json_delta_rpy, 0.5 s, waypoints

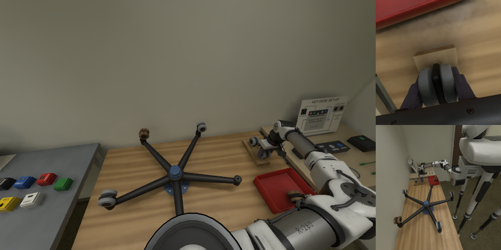R 728 -395 784, 3 1 -100, -25 97 0, 44. Base. Camera 254 7 1401, 75 7 -66, 9 -100 0

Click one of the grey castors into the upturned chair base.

{"arm": {"position": {"x": -54.3, "y": 45.3, "z": 70.0}, "rotation": {"roll": -0.2, "pitch": 0.1, "yaw": 21.1}, "grip": 0.31}, "base": {"forward": -0.4, "left": 0.5, "turn_left": 0.0}}
